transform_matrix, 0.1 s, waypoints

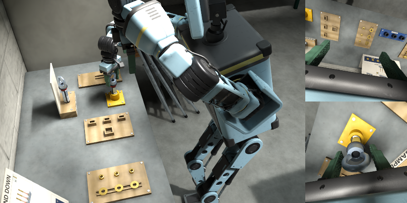R 458 -288 128, 1 -1 -100, 72 70 0, 59. L 415 121 515, 0 -1 -100, 0 100 -1, 110. Base. Camera 522 1000 1109, -15 -73 -66, -97 22 -3
right matrix: -0.697 0.717 0.010 0.458 0.717 0.697 -0.008 -0.288 -0.013 0.002 -1.000 0.128; gripper: 0.059
left matrix: -1.000 0.003 0.000 0.415 0.003 1.000 -0.006 0.121 0.000 -0.006 -1.000 0.515; gripper: 0.110
base: 0.000 0.000 0.000

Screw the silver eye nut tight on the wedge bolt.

right matrix: -0.997 -0.082 0.009 0.457 -0.082 0.997 -0.004 -0.288 -0.008 -0.005 -1.000 0.128
left matrix: -1.000 0.002 0.000 0.414 0.002 1.000 -0.005 0.121 0.000 -0.005 -1.000 0.515
base: 0.000 0.000 0.001
